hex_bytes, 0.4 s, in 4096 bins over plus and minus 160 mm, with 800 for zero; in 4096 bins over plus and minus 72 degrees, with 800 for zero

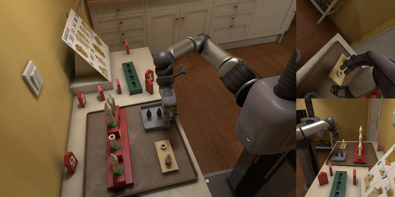R 54 537 487, -1 100 0, 12 1 -99, 33, tips 12 16 104, 20 62 105, 5 62 105, -8 34 55. Base. Camera 666, -4 68 73, 100 6 0

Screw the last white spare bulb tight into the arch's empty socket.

709C39862800800800962800800800800800800800800800800800800800800800
